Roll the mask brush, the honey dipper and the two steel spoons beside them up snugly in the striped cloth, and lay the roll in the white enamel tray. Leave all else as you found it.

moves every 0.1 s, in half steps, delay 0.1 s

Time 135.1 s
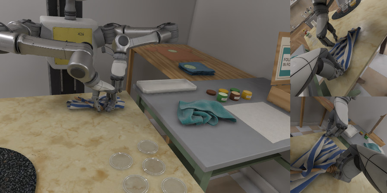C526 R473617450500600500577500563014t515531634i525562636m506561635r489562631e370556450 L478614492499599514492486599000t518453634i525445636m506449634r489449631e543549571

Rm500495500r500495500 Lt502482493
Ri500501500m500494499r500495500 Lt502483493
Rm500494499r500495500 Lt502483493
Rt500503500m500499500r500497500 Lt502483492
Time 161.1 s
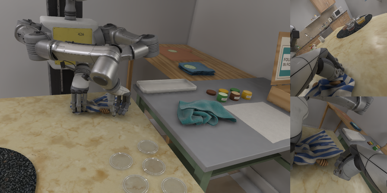C526 R487614441500600500549500587011t516537634i525565635m506564635r489565631e404561463 L447618443503599484481516597000t519450633i527444636m506447633r489448632e514562526

R466482518 Lt501486494
R462490517 Lt501486494
R462494517 Lt501486494
R469502516e463500484 Lt501486494
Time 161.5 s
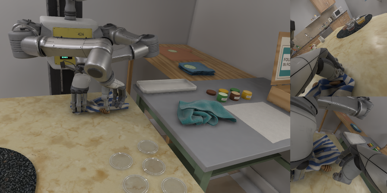C526 R481610444500600500549500587031t515528634i525574635m506574635r489575631e393559457 L447618443503599484481516597000t519450633i527444636m506447633r489448632e514562527

R478512513e482502489 Lt501486494
R490522508 Lt501486494
R495526505 Lt501486494
R498524501 Lt501486494
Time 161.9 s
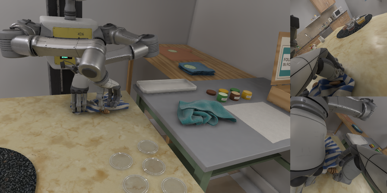C526 R476612447500600500549500587031t515527634i525574635m506574635r489575631e386560454 L447618443503599484481516597000t519450633i527444636m506447633r489448632e514562527

R498520501 Lt501486494
R499516502 Lt501486494
Lt501486494
Lt501486494
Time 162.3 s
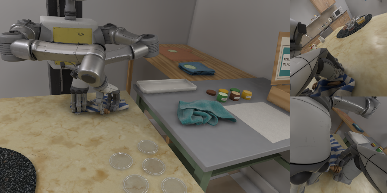C526 R476617447500600500549500587031t515527634i525574635m506574635r489575631e386562453 L447618443503599484481516597000t519450633i527444636m506447633r489448632e514562526

Lt501486494
Lt501486494
Ri501500500 Lt501486494
Rt501504500i500497500m500497500r500497500 Lt501486494
Rt501506500i500495500m500495500r500495500 Lt501486494
